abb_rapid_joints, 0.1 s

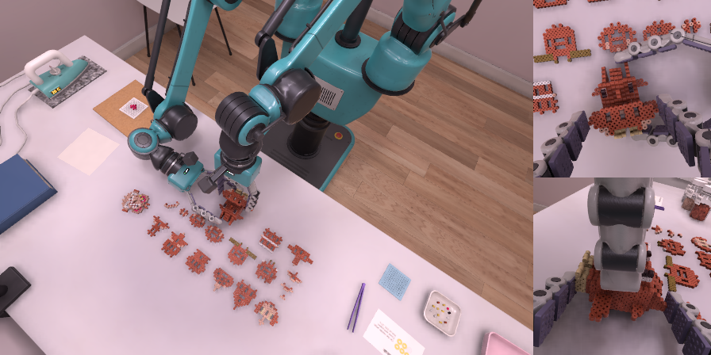R joints 3 74 142 68 98 87, 650 27 29, -9 92 -37, 99 10 0, 89. L joints -14 41 131 -4 80 20, 638 42 87, 17 2 -98, 10 -99 -1, 74. Torso joints 78. Camera 784 190 651, -38 -19 -91, -58 81 7
T_ROB_R: MoveAbsJ [2.7,73.7,141.8,67.8,97.8,86.6], vmax, fine, tool0;
T_ROB_R: g_MoveTo 89.0;
T_ROB_L: MoveAbsJ [-14.2,40.6,130.7,-3.8,80.4,20.4], vmax, fine, tool0;
T_ROB_L: g_MoveTo 73.9;
Set_torso [78.4];

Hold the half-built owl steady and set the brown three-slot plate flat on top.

T_ROB_R: MoveAbsJ [2.6,73.8,141.7,67.7,97.8,86.7], vmax, fine, tool0;
T_ROB_R: g_MoveTo 85.0;
T_ROB_L: MoveAbsJ [-15.6,37.7,134.9,-7.1,74.5,22.4], vmax, fine, tool0;
T_ROB_L: g_MoveTo 66.1;
